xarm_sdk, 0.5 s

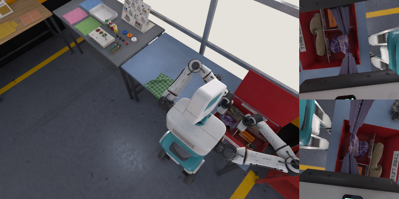R 329 -187 162, 1 26 -97, 100 -3 0, 3. L 333 -83 180, 0 -14 -99, -100 3 0, 3. Base. Camera -379 -138 1489, 30 39 -87, 69 -72 -8
right.set_servo_cartesian([329.3, -187.2, 162.5, 179.8, -15.2, 88.5])
right.set_gripper_position(18)
left.set_servo_cartesian([333.3, -82.6, 180.4, -179.8, -8.0, -91.8])
left.set_gripper_position(18)
base.move(0.0, 0.0, 0.0)

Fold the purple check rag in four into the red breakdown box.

right.set_servo_cartesian([315.3, -186.4, 151.0, 180.0, -15.2, 88.5])
right.set_gripper_position(3)
left.set_servo_cartesian([319.1, -82.3, 168.3, -180.0, -8.0, -91.8])
left.set_gripper_position(37)
base.move(-0.1, 0.0, 0.0)
